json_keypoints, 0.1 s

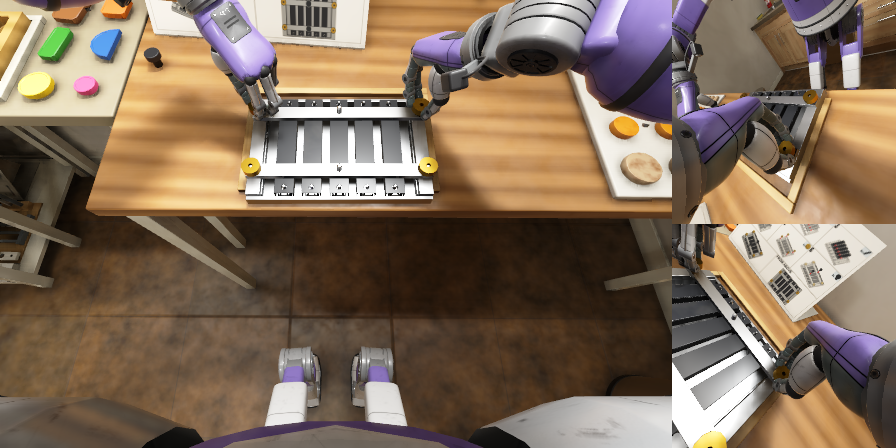R 487 -134 51, 0 0 -100, 92 40 0, 18, tips 14 28 124, 24 59 125, 6 63 125, -11 43 56. L 485 127 51, 0 -1 -100, 66 75 -1, 18, tips 14 -28 124, 24 -61 125, 6 -63 125, -10 -43 56. Base. Head 0 69. Camera 132 0 434, 36 0 -93, 0 -100 0
{"right": {"points": [487.1, -133.8, 170.6, 469.5, -141.4, 50.7, 504.2, -126.4, 50.6], "thumb": [14.2, 27.8, 123.8], "index": [23.8, 58.6, 125.3], "middle": [6.0, 62.7, 125.0], "ring": [-10.8, 42.8, 55.8]}, "left": {"points": [484.3, 128.7, 170.6, 497.3, 141.8, 50.5, 471.8, 113.1, 50.7], "thumb": [14.2, -28.5, 124.0], "index": [23.9, -60.7, 125.3], "middle": [6.1, -63.0, 124.8], "ring": [-9.9, -43.0, 55.8]}, "base": [0.0, 0.0, 0.000], "head": [-0.001, 1.200]}

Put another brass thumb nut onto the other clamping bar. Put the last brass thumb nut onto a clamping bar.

{"right": {"points": [488.9, -134.8, 169.6, 477.1, -134.6, 49.6, 500.3, -134.9, 49.6], "thumb": [16.2, 49.5, 116.9], "index": [22.1, 49.7, 121.8], "middle": [5.6, 51.6, 120.6], "ring": [-10.8, 42.8, 55.7]}, "left": {"points": [483.3, 128.5, 169.4, 493.9, 133.3, 49.4, 472.6, 123.6, 49.5], "thumb": [16.8, -49.7, 116.9], "index": [22.6, -51.9, 122.2], "middle": [5.6, -53.5, 120.8], "ring": [-9.9, -43.0, 55.7]}}
